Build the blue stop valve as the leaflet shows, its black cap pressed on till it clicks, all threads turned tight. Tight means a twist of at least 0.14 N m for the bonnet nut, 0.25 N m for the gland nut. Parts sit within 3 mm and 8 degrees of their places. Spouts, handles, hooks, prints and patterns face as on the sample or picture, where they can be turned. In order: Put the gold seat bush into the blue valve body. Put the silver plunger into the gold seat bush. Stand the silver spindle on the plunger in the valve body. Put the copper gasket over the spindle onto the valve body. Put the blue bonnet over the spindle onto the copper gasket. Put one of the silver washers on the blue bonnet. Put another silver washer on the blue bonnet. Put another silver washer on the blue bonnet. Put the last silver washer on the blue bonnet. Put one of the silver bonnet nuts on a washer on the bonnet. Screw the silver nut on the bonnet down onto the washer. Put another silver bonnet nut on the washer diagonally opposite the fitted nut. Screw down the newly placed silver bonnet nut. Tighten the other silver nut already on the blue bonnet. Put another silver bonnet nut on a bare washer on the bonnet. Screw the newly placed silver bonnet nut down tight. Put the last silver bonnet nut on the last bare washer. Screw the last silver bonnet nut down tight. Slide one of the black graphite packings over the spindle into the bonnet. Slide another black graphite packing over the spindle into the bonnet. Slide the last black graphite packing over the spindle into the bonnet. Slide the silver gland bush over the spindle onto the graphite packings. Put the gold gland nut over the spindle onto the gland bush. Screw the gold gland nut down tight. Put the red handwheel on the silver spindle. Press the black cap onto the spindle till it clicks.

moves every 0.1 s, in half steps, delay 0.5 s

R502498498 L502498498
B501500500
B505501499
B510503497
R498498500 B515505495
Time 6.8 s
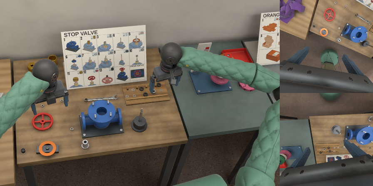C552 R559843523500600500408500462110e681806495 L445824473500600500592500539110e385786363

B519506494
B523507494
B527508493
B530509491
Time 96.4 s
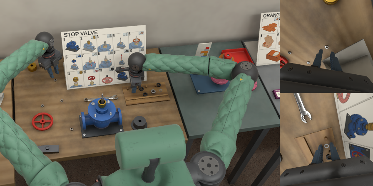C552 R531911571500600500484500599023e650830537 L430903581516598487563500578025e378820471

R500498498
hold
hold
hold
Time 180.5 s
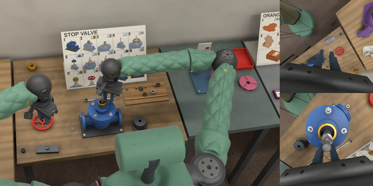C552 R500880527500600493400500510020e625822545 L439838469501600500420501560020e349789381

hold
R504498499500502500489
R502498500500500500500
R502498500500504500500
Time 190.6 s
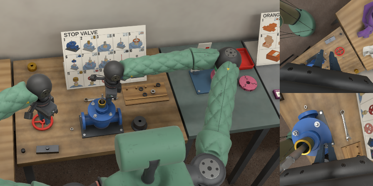C552 R500880527493600500502500600021e628816544 L439838468501600500420501560020e349789381

R500498500500386500500
R502498500500386500500e485518506
R502498500500388500500
R500496500500386500500
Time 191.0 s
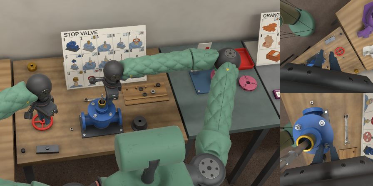C552 R500880527494600497456500590020e628818544 L439838469500600500420501560020e349789381

R500498498500390500500e479514507
R502498498500394500500
R502498498500424500500
R502498498500466500500
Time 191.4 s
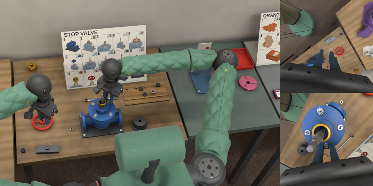C552 R500880527498600494405500530020e626820545 L439838469501600500420501560020e349789381

hold
hold
R502496500500498500489
R502496500500502500500
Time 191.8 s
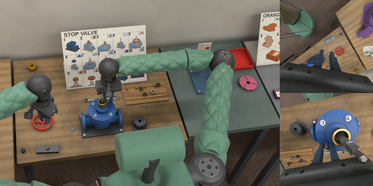C552 R499880527503600494408500461020e623822546 L439838469501600500420501560020e349789381

R502498498500538500500e500498500
R504498498500578502500
R504498498500602502500
R504498498500610500496e510494497
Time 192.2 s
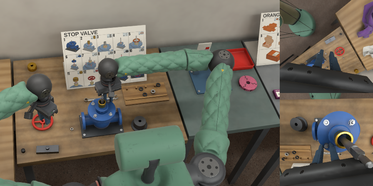C552 R499880527503600494410501457016e623822546 L439838469500600500420501560020e349789381

R504498498500614500500
R504498498500610500500
R504498498500612500500e506490497
R504498498500614500500
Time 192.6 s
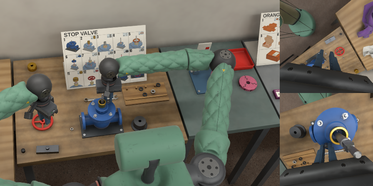C552 R500880527499600493401500512012e625822545 L439838469500600500420501560020e349789381

R504498498500608500500
R502498498500602500500e500490500
R502498498500582500510
R502498498500548500508
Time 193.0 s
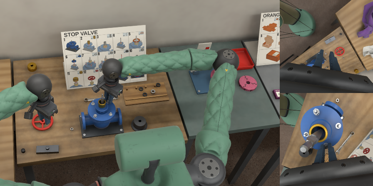C552 R500880527495600496432500573012e627819544 L439838469501600500420501560020e349789381

R502498498500498500500
R502496500500448500500
R502496500500410500500e499516504
R502496500500394502500
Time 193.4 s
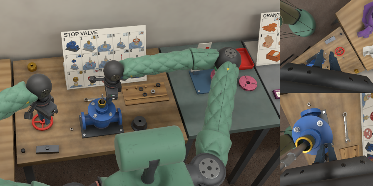C552 R500880527493600500496500600012e628816544 L439838468500600500420501560020e349789381

R502496500500390502500
R502498500500386500500e489518506
R500500498500388500500
R500498498500388500500
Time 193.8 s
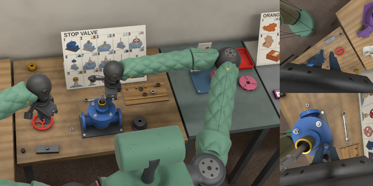C552 R500880527494600497461500592020e628817544 L439838469500600500420501560020e349789381

R502498500500388500500e481516507
R502496500500392500500
R502498498500400500489
R502498498500432500500e484508504
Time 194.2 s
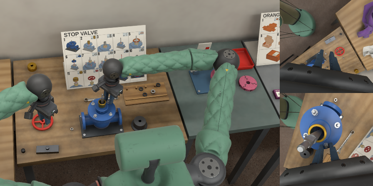C552 R499880527497600493407500536020e626820545 L439838469501600500420501560020e349789381

R502498498500470500500
R502496500500524500500
R504496499500570500500
R504496499502600500500e508492497
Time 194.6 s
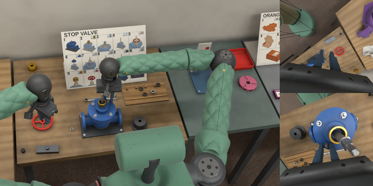C552 R499880527502600493405500470020e623822546 L439838469500600500420501560020e349788381

R504496499502610500496
R504496498500612500500
R504496498500614500500e508490497
R504496498500612500500
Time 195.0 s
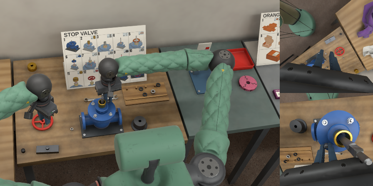C552 R499880527501600493401500488012e624822545 L439838469501600500420501560020e349789381

R504496498500614500500
R504496498500610500500e502488498
R504496498500608500500
R504496498500592500510
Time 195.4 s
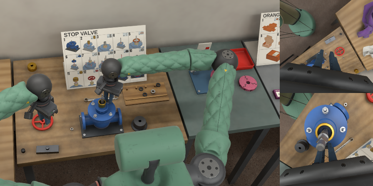C552 R500880527496600495422500562012e627820545 L439838469500600500420501560020e349789381

R504496498500554500508
R502496498500508500500
R502498500500456500500
R502498500500416500500e492512503
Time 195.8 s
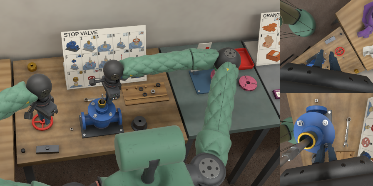C552 R500880527493600498479500598012e628816544 L439838468501600500420501560020e349789381

R502498500500396500500
R500496500500390502500
R502496500500390500500e485520506
R502498500500386500500
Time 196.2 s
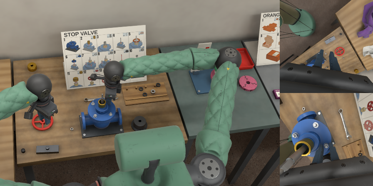C552 R500880527493600499490500599020e628816544 L439838469500600500420501560020e349789381

R502498498500386500500e481514507
R500498498500388500500
R500496500500390500500
R500498498500398500500e481514507
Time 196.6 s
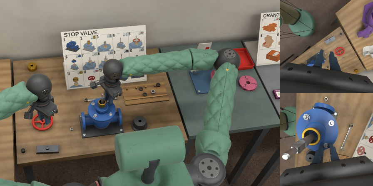C552 R500880527496600495424500565020e627819544 L439838469501600500420501560020e349789381

R502498498500424500500
R502496498500462500500
hold
R504498499
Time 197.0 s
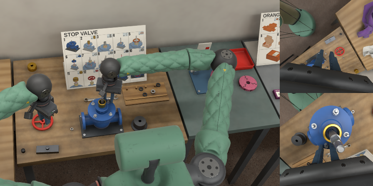C552 R499880527502600493402500482020e624822545 L439838469501600500420501560020e349789381

hold
hold
R502498498500498500489
R502496498500504500500
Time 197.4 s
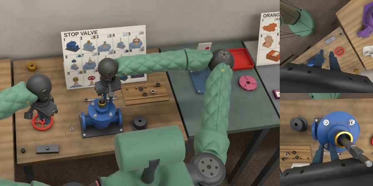C552 R499880527503600494409500458020e622822546 L439838469500600500420501560020e349789381

R502496498500538502500
R504496499500576502500e508496497
R504496499500600500500
R504496499500610500496
R504496499500614500500e512492496
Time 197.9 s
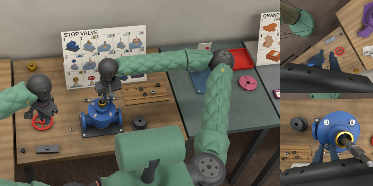C552 R499880527504600494409501458013e623822546 L439838469501600500420501560020e349789381

R504496498500612500500
R504496498500614500500
R504496498500612500500e506486497
R504496498500608500500
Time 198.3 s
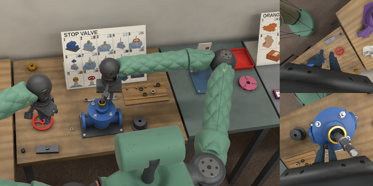C552 R500880527498600493402500522012e626821545 L439838468501600500420501560020e349789381

R504496498500602500500
R504496498500584500510
R504496498500548500508
R502496498500500500500
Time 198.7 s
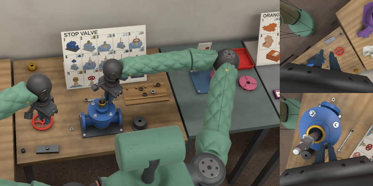C552 R500880527494600496448500585012e628818544 L439838469501600500420501560020e349789381

R502496500500448500500e494506503
R502498500500410500500
R502498500500394500500
R502498500500390500500e484518504
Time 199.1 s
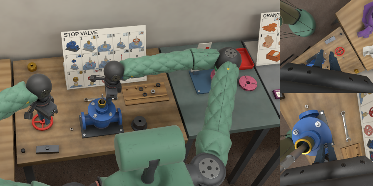C552 R500880527493600500502500600014e628816544 L439838469501600500420501560020e349789381

R500496500500388500500
R502498498500388500500
R502498500500388500500e479512507
R502498500500388500500
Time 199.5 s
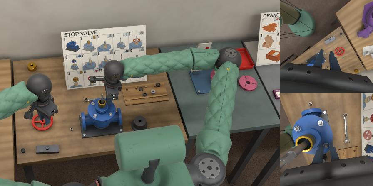C552 R500880527493600497460500592020e628818544 L439838469500600500420501560020e349788381

R500496500500390500500
R500498498500402500489
R502498498500432500500
hold
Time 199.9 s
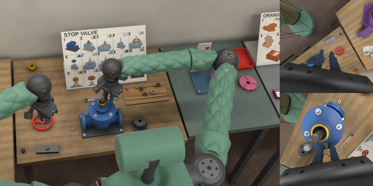C552 R500880527498600493404500527020e626820545 L439838469501600500420501560020e349789381

R504498498500522500500e500496500
R504498498500566500500
R504498498502594500496
R504498498502608500500e510494497
